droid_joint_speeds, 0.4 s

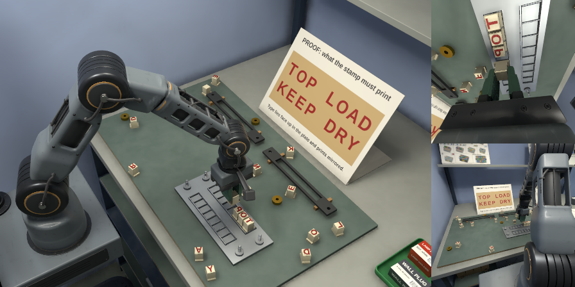R joints 20 27 106 1 46 69, 478 -152 95, 1 1 -100, -100 0 -1, 19. Torso joints 504. Base. Camera -12 -851 1070, 39 62 -69, 84 -54 0

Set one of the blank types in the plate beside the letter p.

[0.00, 0.01, 0.00, 0.00, -0.02, 0.01, 1.00, 0.000, 0.000, 0.000, 0.000]
